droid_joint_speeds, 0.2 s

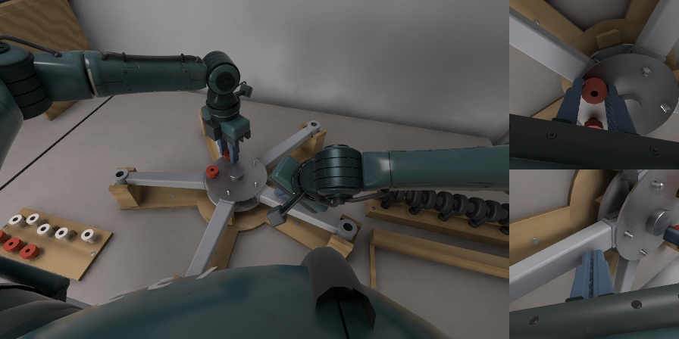R joints 86 22 -105 115 -129 59 -58, 412 41 102, 37 37 -85, 17 87 45, 2. L joints 88 40 -99 93 88 -80 -157, 491 189 105, 0 0 -100, -50 -86 0, 29. Torso joints 402. Base. Head 15 49. Camera 102 19 527, 63 17 -75, 26 -97 0

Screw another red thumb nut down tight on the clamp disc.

[-0.04, -0.01, -0.02, -0.03, -0.05, -0.02, 0.01, 0.94, -0.04, -0.02, 0.00, -0.02, -0.05, 0.01, 2.18, 0.60, 0.019, 0.000, 0.000, 0.00, 0.00, 0.00]
